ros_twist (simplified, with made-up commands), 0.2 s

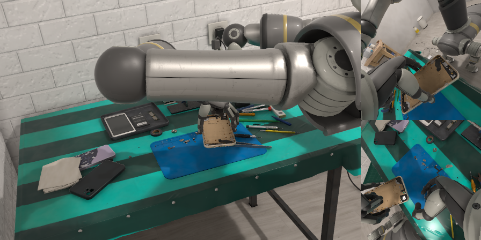R 617 202 132, -86 15 -49, 50 40 -77, 14, tips 14 21 91, 14 58 91, 6 36 62, -9 34 55, -18 33 50. L 520 277 129, -1 -1 -100, 28 96 -1, 72, tips 12 4 104, 20 -81 105, 5 -81 105, -8 -36 47, -18 -35 42. Camera -275 594 636, 84 -24 -48, -32 -94 -10

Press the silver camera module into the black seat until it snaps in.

right_twist: {linear: {x: 0.003, y: -0.002, z: -0.011}, angular: {x: -0.31, y: 0.66, z: -0.57}}
right_gripper: {position: 0.014}
right_thumb: {thumb_x: 0.000, thumb_y: 0.000, thumb_z: 0.000}
right_index: {index_x: 0.000, index_y: 0.000, index_z: 0.000}
right_middle: {middle_x: 0.000, middle_y: 0.000, middle_z: 0.000}
right_ring: {ring_x: 0.000, ring_y: 0.000, ring_z: 0.000}
right_little: {little_x: 0.000, little_y: 0.000, little_z: 0.000}
left_twist: {linear: {x: 0.000, y: 0.000, z: 0.000}, angular: {x: 0.00, y: 0.00, z: 0.00}}
left_gripper: {position: 0.058}
left_thumb: {thumb_x: 0.000, thumb_y: 0.000, thumb_z: 0.000}
left_index: {index_x: 0.000, index_y: 0.000, index_z: 0.000}
left_middle: {middle_x: 0.000, middle_y: 0.000, middle_z: 0.000}
left_ring: {ring_x: 0.000, ring_y: 0.000, ring_z: 0.000}
left_little: {little_x: 0.000, little_y: 0.000, little_z: 0.000}
